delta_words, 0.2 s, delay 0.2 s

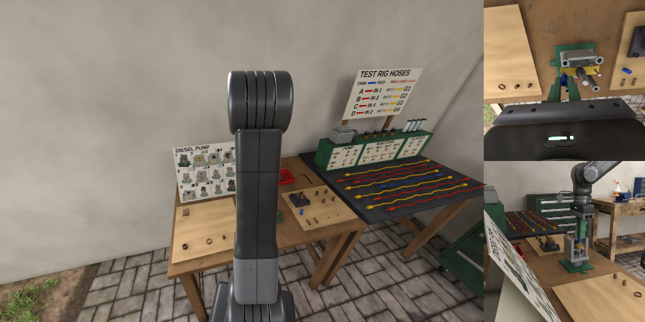R 86 552 549, 0 100 0, 97 0 25, 13. Base. Camera 700, 0 55 84, 100 0 0

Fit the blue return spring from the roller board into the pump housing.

R down 12 close 13 B500500500
